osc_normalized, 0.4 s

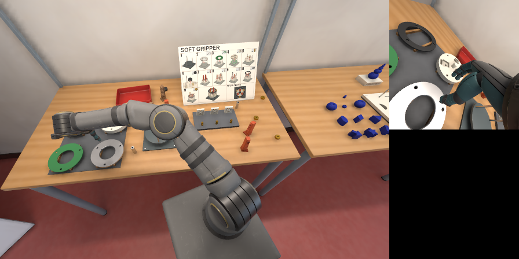R 527 349 103, 0 0 -100, 96 -27 0, 54, tips 13 6 105, 18 72 105, 4 73 105. Base. Camera 8 132 663, 55 -23 -80, -38 -93 0

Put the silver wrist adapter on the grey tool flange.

[0.002, -0.001, -0.195, -0.004, 0.001, -0.002, 0.02, 0.000, 0.017, 0.000, 0.000, -0.014, -0.001, 0.000, -0.011, 0.000, 0.000, 0.000, 0.000]
